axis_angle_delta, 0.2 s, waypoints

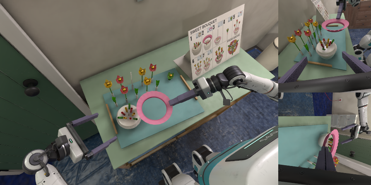R 398 49 164, 21 82 -53, 13 51 85, 1. L 445 366 141, 21 -81 -56, -97 -25 0, 128. Camera 224 293 765, 43 -20 -88, -46 -89 -2

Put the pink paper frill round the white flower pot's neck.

right position: 0.4 5.0 -0.2; rotation: 0.13 -0.15 -0.98 2.5; gripper: 0.0
left position: 0.0 0.0 -0.1
